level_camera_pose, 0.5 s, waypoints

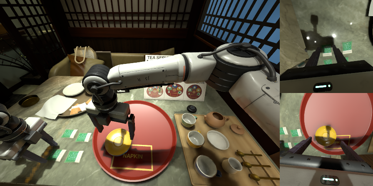R -99 399 209, 1 100 -1, 97 -1 -23, 128. L -396 481 162, 0 100 1, 5 -1 100, 55. Base. Camera 514, 0 66 75, 100 0 0
R475600302501600499597499477128 L401620291500600501505499600055 B500500500

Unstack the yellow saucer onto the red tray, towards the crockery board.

R475619303500600500597500474128 L401620291500600500505500600055
